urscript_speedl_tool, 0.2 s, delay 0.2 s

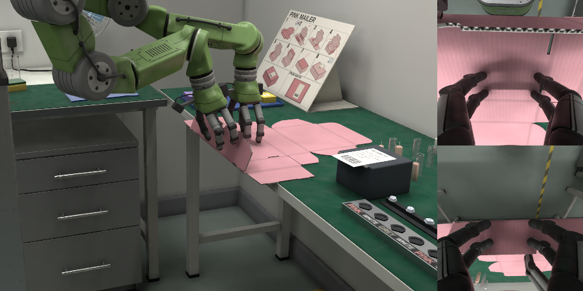R 13 484 1457, 28 95 12, -38 -1 93, 59, tips 18 -38 138, 18 37 138, -18 37 138, -18 -38 138. L 78 510 1597, 1 100 0, -38 0 93, 80, tips 18 48 147, 18 -48 146, -18 -48 147, -18 47 146. Base. Camera 1281, 1 32 95, 100 -2 0

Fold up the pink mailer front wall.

speedl(in_tool([-0.036, -0.001, 0.051, -0.01, 0.32, 0.01]), a=5) # right
rq_move(135) # right
set_thumb([0.000, 0.000, 0.000]) # right
set_index([0.000, 0.000, 0.000]) # right
set_middle([0.000, 0.000, 0.000]) # right
set_ring([0.000, 0.000, 0.000]) # right
speedl(in_tool([0.002, 0.002, -0.001, 0.00, 0.00, 0.00]), a=5) # left
rq_move(92) # left
set_thumb([0.000, 0.000, 0.000]) # left
set_index([0.000, 0.000, 0.000]) # left
set_middle([0.000, 0.000, 0.000]) # left
set_ring([0.000, 0.000, 0.000]) # left
set_base([0.000, 0.000, 0.00])
